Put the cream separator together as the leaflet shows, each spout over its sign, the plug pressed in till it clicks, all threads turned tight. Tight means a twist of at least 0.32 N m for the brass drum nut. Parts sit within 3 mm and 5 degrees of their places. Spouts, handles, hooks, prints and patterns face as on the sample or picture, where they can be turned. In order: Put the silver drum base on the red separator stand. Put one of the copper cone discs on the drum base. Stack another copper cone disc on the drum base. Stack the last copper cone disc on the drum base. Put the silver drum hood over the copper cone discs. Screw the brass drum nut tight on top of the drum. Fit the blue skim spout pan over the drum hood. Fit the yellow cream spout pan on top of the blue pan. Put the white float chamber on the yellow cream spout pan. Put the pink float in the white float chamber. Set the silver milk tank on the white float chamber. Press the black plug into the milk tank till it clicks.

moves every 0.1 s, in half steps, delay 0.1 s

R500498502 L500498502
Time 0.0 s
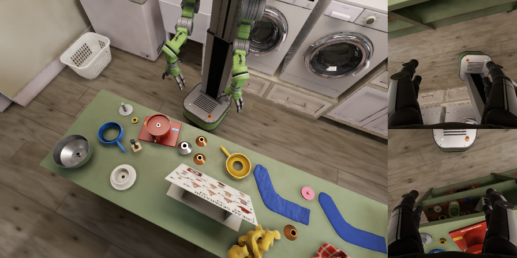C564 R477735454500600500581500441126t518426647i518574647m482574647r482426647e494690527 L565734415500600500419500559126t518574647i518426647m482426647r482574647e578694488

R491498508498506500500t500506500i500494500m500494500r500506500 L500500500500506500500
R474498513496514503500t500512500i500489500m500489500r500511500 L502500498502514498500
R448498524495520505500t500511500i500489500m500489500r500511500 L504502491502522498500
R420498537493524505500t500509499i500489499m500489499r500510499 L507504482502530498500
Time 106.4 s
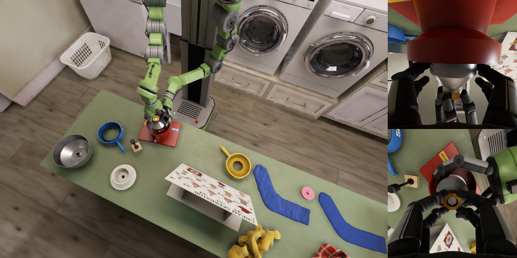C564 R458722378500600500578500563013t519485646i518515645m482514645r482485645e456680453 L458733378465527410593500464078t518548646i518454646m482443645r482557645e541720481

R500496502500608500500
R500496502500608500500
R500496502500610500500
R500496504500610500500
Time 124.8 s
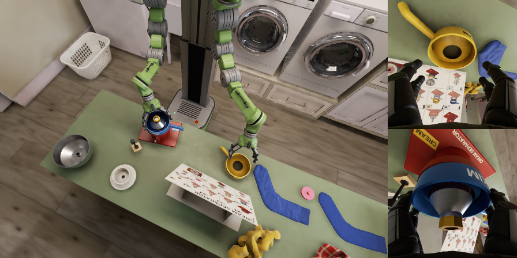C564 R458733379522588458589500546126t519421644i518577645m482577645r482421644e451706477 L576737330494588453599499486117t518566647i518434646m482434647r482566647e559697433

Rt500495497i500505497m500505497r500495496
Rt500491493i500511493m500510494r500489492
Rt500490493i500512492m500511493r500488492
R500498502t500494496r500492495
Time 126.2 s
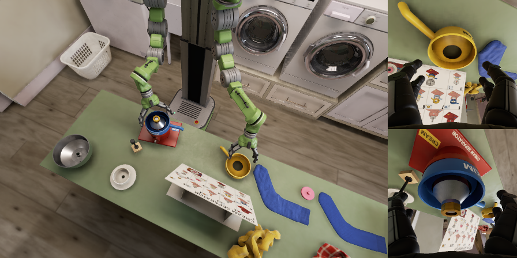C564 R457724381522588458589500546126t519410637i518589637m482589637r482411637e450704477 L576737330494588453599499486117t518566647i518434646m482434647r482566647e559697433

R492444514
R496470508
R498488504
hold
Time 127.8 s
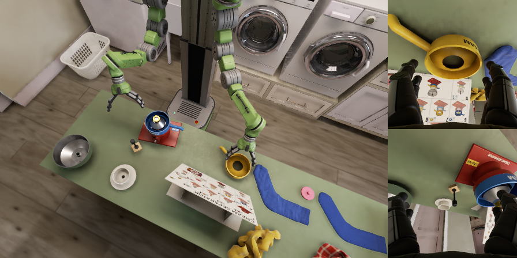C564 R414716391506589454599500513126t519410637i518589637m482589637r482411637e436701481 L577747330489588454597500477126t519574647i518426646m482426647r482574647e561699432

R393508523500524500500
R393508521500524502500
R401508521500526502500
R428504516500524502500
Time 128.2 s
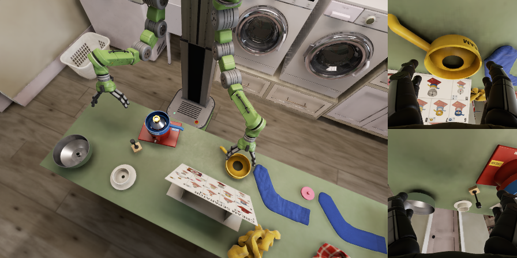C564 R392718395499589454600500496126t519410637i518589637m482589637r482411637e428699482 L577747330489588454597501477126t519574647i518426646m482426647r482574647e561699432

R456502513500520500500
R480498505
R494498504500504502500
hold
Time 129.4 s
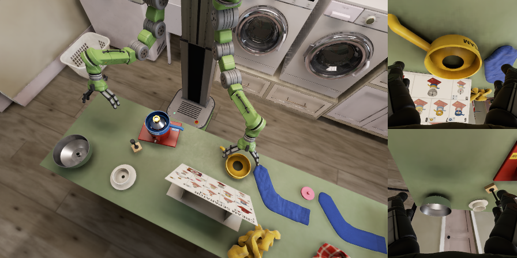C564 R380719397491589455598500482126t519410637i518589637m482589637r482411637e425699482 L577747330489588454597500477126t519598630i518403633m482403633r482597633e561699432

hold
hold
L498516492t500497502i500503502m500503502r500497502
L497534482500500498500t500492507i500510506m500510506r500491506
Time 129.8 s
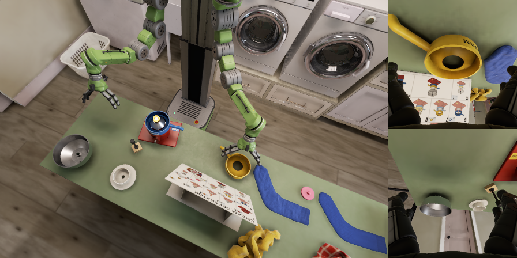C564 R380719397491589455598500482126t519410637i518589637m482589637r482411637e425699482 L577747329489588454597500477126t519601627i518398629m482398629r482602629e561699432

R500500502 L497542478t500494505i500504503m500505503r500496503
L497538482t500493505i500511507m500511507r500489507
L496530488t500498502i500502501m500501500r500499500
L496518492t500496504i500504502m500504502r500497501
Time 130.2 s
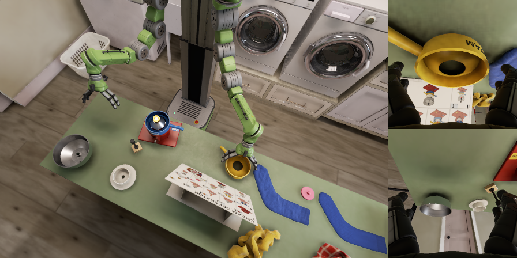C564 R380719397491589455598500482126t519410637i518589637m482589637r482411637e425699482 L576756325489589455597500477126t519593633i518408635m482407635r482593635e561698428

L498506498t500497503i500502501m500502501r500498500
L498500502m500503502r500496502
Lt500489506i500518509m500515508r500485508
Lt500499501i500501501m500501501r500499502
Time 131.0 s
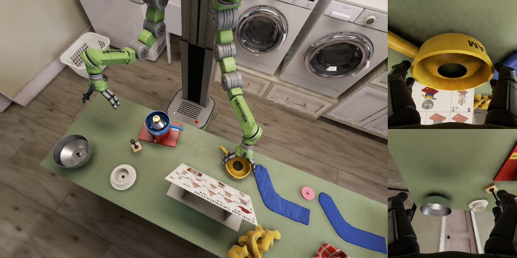C564 R380719397491589455598500482126t519410637i518589637m482589637r482411637e425699482 L576758324490588454597500477126t519584641i518416641m482415640r482586640e561698427

Lt500490505i500512505m500514505r500487506
Lt500501499i500500501m500501501r500499500
Lt500499500i500506502m500507503r500494502
Lt500493502i500514505m500516506r500486505
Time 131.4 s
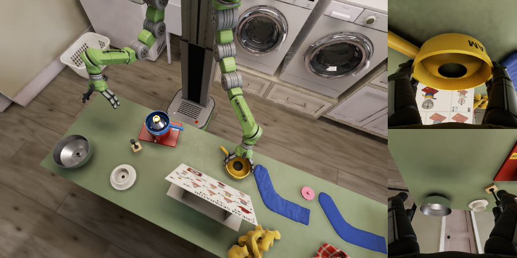C564 R380719397491589455598500482126t519410637i518589637m482589637r482411637e425699482 L576758324490588454597500477126t519578644i518421644m482422645r482578644e561698427

L500496502t500489504i500521506m500521506r500481506
L498476504i500517505r500481506
L490450508500496500500t500490503r500480506
L465428517500488500500i500514504
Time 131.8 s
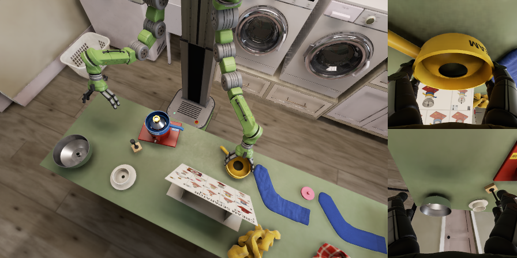C564 R381719397491589455598500482126t519410637i518589637m482589637r482411637e425699482 L576755324490588454597500478126t519576645i518426646m482425646r482577644e561698427

L441422528500484500500m500518505
L425426538500482500500
L419432542500484500500
L415440544500484500500
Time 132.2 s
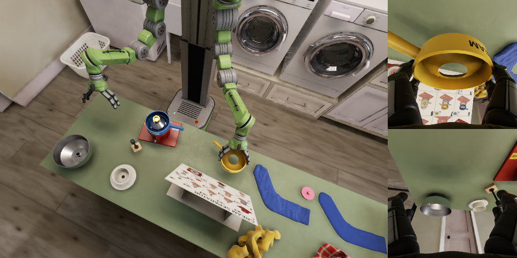C564 R380719397491589455598500482126t519410637i518589637m482589637r482411637e425699482 L563740330495588453599500489126t519576644i518426645m482425646r482577644e555699433

L411444543500484500500
L411446543502486502500
L411446543502486502500
L411446543500488500500
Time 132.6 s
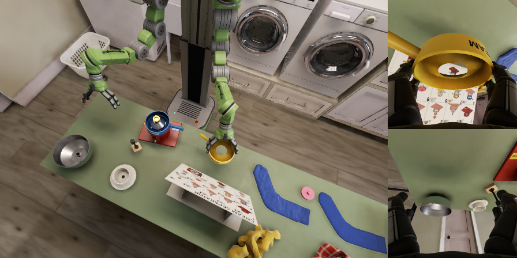C564 R380719397491589455598500482126t519410637i518589637m482589637r482411637e425699482 L545729338500588453600500500126t519576644i518426645m482425646r482577644e546700441

L409448543500488500500
L409450545500488502500
L409452545500486502500
L407454545502488502500t499489504m500517505
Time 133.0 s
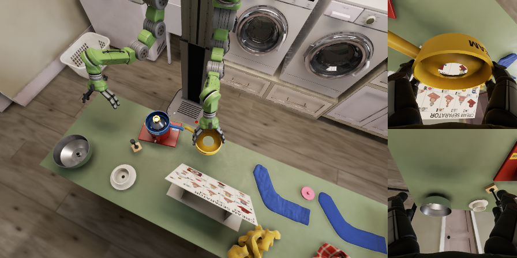C564 R380719397491589455598500482126t519410637i518589637m482589637r482411637e425699482 L527719347505588453600500509126t519576644i518426645m482425646r482577644e538697445

L405458545502488500500
L405460545500488500500
L405464547500488502500
L405468547502488502500
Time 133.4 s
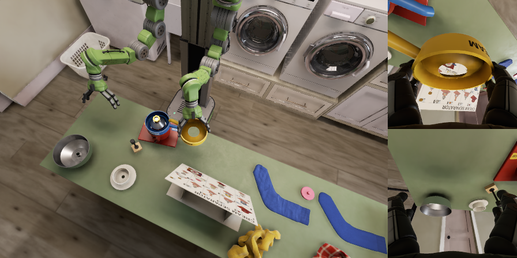C564 R380719397491589455598500482126t519410637i518589637m482589637r482411637e425699482 L507711357509588453598499519126t519576645i518426645m482425645r482577645e530693448

L405472547502488500500
L403478545500486500500e448478500
L403486547500486502500
L403492547500486502500
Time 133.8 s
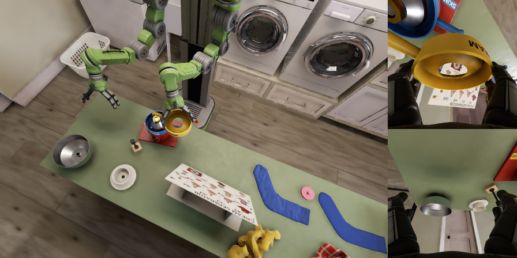C564 R380719397491589455598500482126t519410637i518589637m482589637r482411637e425699482 L486706366514588455596499528126t519576645i518426645m482425645r482577645e520687449

L403496547500486502500
L405504547500484502500
L411512543500484502500
L433522532500486502500
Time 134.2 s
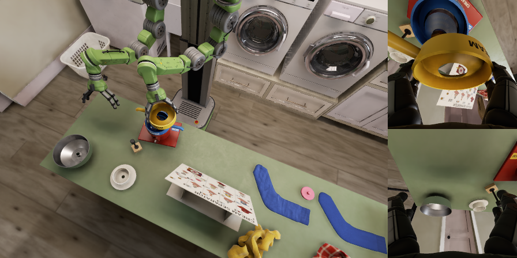C564 R380719397491589455598500482126t519410637i518589637m482589637r482411637e425699482 L466706376519588457592500539126t519576645i518426645m482425645r482577645e509682450

L461526519502488502500
L486518510
hold
hold
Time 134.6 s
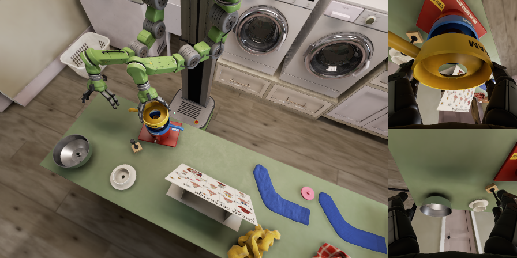C564 R380719397492589455598500482126t519410637i518589637m482589637r482411637e425699482 L457710379522588459589500546126t519576645i518426645m482425645r482577645e502679451

L504498502
hold
hold
L504498500
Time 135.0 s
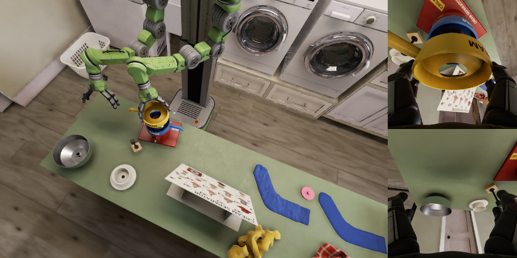C564 R380719397492589455598500482126t519410637i518589637m482589637r482411637e425699482 L458710379521589459589500545126t519576645i518426645m482425645r482577645e502679451

hold
hold
Lt500488504i500513505m500516505r500480506
hold
hold
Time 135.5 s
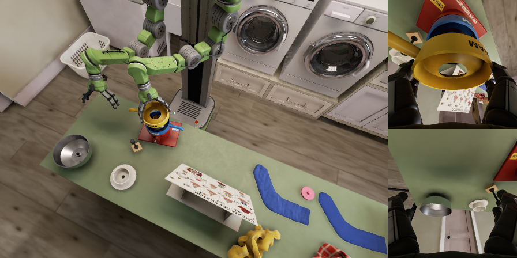C564 R380719397492589455598500482126t519410637i518589637m482589637r482411637e425699482 L458710379521589459589500545126t519575645i518425645m482424645r482576645e503679451

L502518498498498500500
L502538496498498498500
L502550498
L502548500
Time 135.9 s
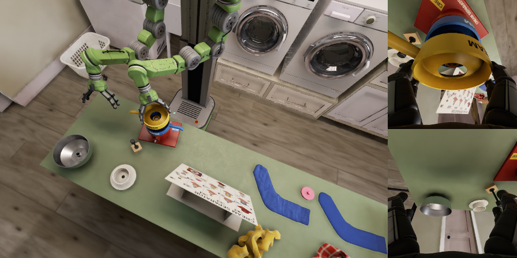C564 R380719397492589455598500482126t519410637i518589637m482589637r482411637e425699482 L458716378523588458589499546126t519575645i518424645m482424645r482576645e502681451

L504536502
L504522502
L502516502
L502514502
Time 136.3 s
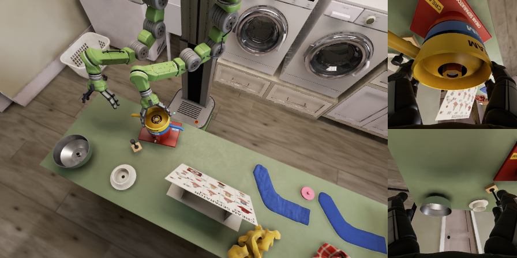C564 R380719397492589455598500482126t519410637i518589637m482589637r482411637e425699482 L458723378523588458589499546126t519575645i518424645m482424645r482576645e503685451

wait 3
Lt500494502i500507503m500509503r500491503
Lt500501500i500500501m500500501r500500501
Li500499500m500499499r500501500
Lt500502500i500499500m500499499r500501500
Lt500501500m500499499r500501500
Lt500502499i500499499m500497498r500502499
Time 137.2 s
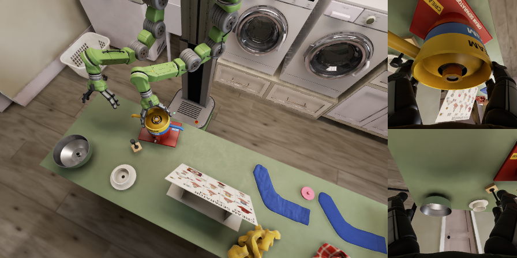C564 R380719397492589455598500482126t519410637i518589637m482589637r482411637e425699482 L458724378522588458589499546126t519578644i518421644m482422644r482578644e503686451

Lt500507495i500494495m500491494r500507495
Lt500513490i500488491m500486490r500511492
Lt500510493i500489492m500489492r500509493
Lt500505497i500494496m500495496r500505496
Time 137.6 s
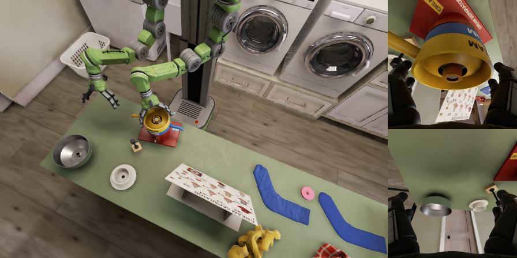C564 R380719397492589455598500482126t519410637i518589637m482589637r482411637e425699482 L458724378522588458589499546126t519588637i518414639m482412637r482586639e503686451

Lt500500501i500499500m500500501
Lm500502502
L502492502
L500478506
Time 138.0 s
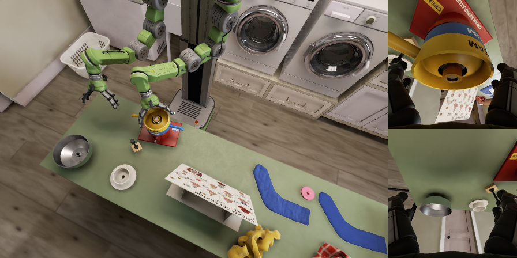C564 R380719397492589455598500482126t519410637i518589637m482589637r482411637e425699482 L458724378523588458589499546126t519590637i518410637m482410637r482589637e503686451

L498462510
L498450512
L498450512
L500460510
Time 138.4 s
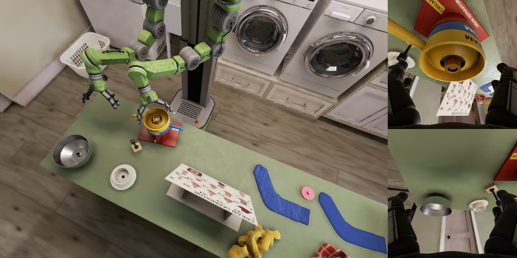C564 R380719397492589455598500482126t519410637i518589637m482589637r482411637e425699482 L457716380522588458589500546126t519589637i518411637m482411637r482589637e503683452

L500476506
L502490504
hold
hold
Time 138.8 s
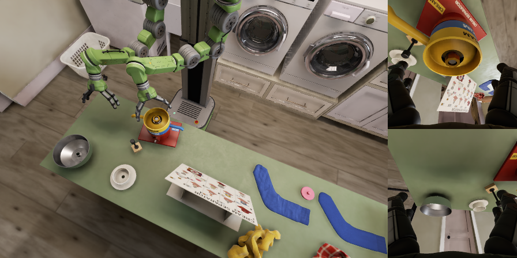C564 R380719397492589455598500482126t519410637i518589637m482589637r482411637e425699482 L456712381522588458589499546126t519589637i518411637m482411637r482589637e502680452

L508498488500508500500t500496503i500504503m500503502r500498502
L513494472500518500500t500490507i500510507m500508506r500493506
L522494445500528502500t500487509i500514509m500512508r500489508
L526494421500534502500t500487507i500514507m500512508r500487508
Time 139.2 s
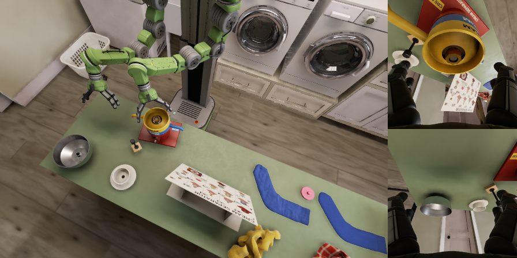C564 R380719398492589455598500482126t519410637i518589637m482589637r482411637e425699482 L457711377519588456592499538126t519583642i518416641m482415640r482586640e503681451

L531496411500538500500t500489503i500515504m500513505r500485505
L526498415498538500500t500491501i500513502m500514503r500486503
L520500437498530502500t500495500i500511500m500512501r500490501
L513498462498522502500i500504500m500506500r500495500
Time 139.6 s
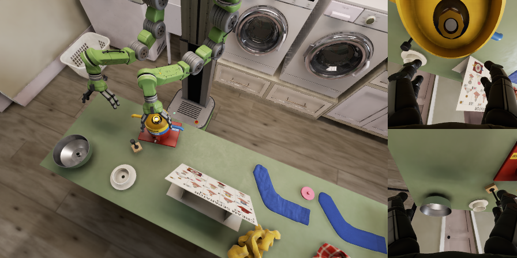C564 R380719397492589455598500482126t519410637i518589637m482589637r482411637e425699482 L462712359507588453599499513119t519569647i518434647m482432647r482568647e507683443

L506496486t500498500i500503500m500504500r500495500
L502498498498504500500t500494500m500503500r500496500
Lt500499501i500505501m500504501r500495501
Lt500495501i500513501m500512501r500488501
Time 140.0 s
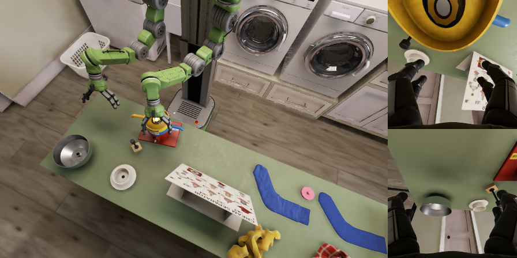C564 R380719397492589455598500482126t519410637i518589637m482589637r482411637e425699482 L463711356503588452600500506110t519564647i518438647m482438647r482562647e508683441

Lt500498500i500500499m500501500r500499500
Lt500496499i500502500m500503500r500497500
Lt500499499i500493499m500495499r500506499 B501502498
Lr500504499 B503508491
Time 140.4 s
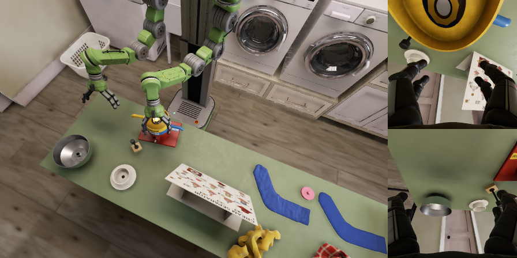C564 R380719397492589455598500482126t519410637i518589637m482589637r482411637e425699482 L463711355503588452600500506102t519561647i518443647m482443648r482557647e508683441

L504498502 B508518480
B513530468
B518540458
B522549449
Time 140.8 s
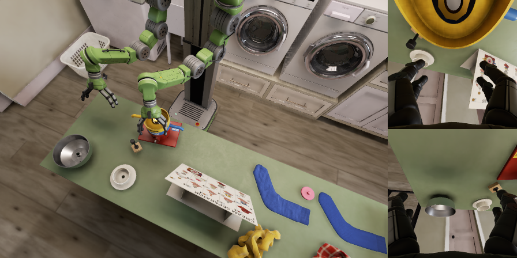C564 R378719400489589455597500475126t519410637i518589637m482589637r482411637e428699481 L458711353500588452600500499106t519561647i518439647m482440647r482561646e509683435

B525555442
B527559436
B528560434
B529559434
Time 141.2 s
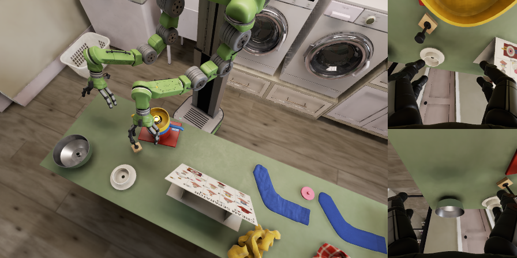C564 R376719403481589458591500459126t519410637i518589637m482589637r482411637e438699475 L447711343491588453598500482106t519561647i518439647m482440647r482561646e511683417

B528557437
B525554441
B522548448
B518540456
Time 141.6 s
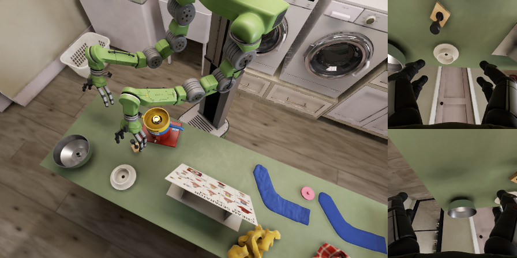C564 R373719409474589462582500443126t519410637i518589637m482589637r482411637e448699468 L431712336483588456593500464106t519561647i518439647m482440647r482561646e508683398

B513530467
B508520479
B504509491
hold
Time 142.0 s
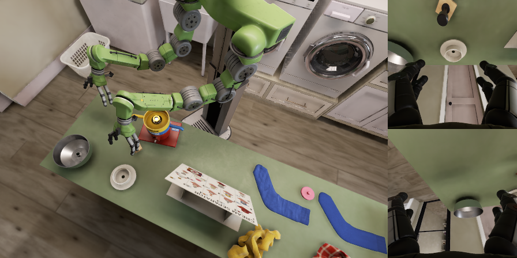C564 R372719411470589465577501436126t519410637i518589637m482589637r482411637e453699464 L424712334479588457590500456106t519561647i518439647m482440647r482561646e505683387

hold
hold
hold
hold
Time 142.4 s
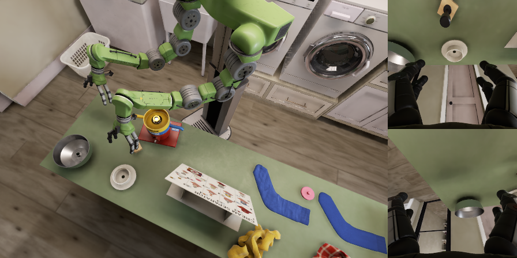C564 R372719412471589464577500436126t519410637i518589637m482589637r482411637e453699464 L424711335479588457590500456106t519561647i518439647m482440647r482561646e505683387

L503514485500508500500
L501530472500516500500
L497552456500524500500
L494568442501528502500
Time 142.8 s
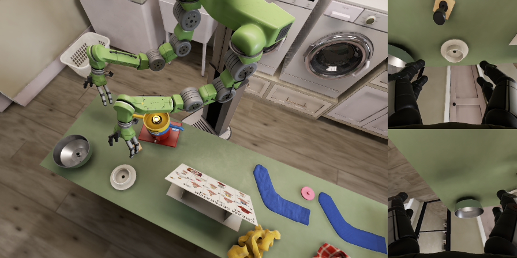C564 R372719412470589465577500436126t519410637i518589637m482589637r482411637e452699463 L423716331476588459586500450106t519561647i518439647m482440647r482561646e506685386

L492580432501530502500
L491582430500530500500
L490582433500530500500
L489580440501530502500
